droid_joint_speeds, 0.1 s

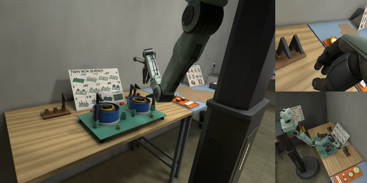R joints 24 22 107 -18 -95 31, 612 -285 208, 7 3 -100, 49 -87 1, 18, tips 20 38 148, 31 75 150, 8 75 150, -13 48 80. Torso joints 675. Base. Camera -247 589 503, 70 -65 -30, -66 -75 10

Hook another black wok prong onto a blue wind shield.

[-0.02, 0.22, -0.55, -0.04, 0.36, 0.77, 0.85, 0.000, 0.000, 0.000, 0.000, 0.000, 0.000, 0.000, 0.000, 0.000, 0.000, 0.000, 0.000, 0.000, 0.000, 0.000, 0.00]
